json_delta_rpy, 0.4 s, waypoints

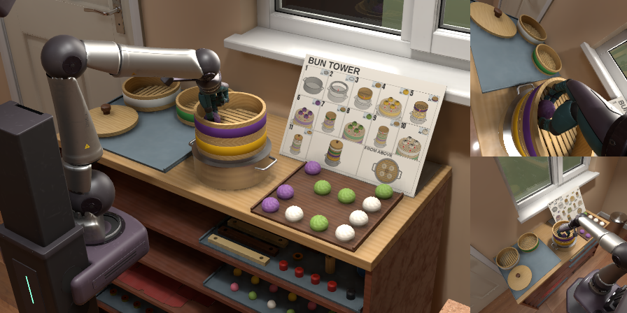R 462 -61 173, 5 -7 -100, 80 60 0, 37, tips 15 20 124, 24 72 125, 6 72 125, -10 41 59, -21 40 54. Base. Camera -808 -1115 1045, 68 52 -52, 59 -81 -5

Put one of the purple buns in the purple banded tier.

{"arm": {"position": {"x": -0.2, "y": -0.4, "z": -5.9}, "rotation": {"roll": -0.5, "pitch": 0.0, "yaw": 0.0}, "grip": 0.22, "thumb": {"thumb_x": 0.4, "thumb_y": 4.5, "thumb_z": -0.6}, "index": {"index_x": -0.3, "index_y": -2.6, "index_z": -0.4}, "middle": {"middle_x": 0.0, "middle_y": -1.7, "middle_z": -0.4}, "ring": {"ring_x": -0.1, "ring_y": 0.1, "ring_z": -0.1}, "little": {"little_x": 0.3, "little_y": 0.0, "little_z": -0.1}}, "base": {"forward": 0.0, "left": -0.1, "turn_left": 0.0}}
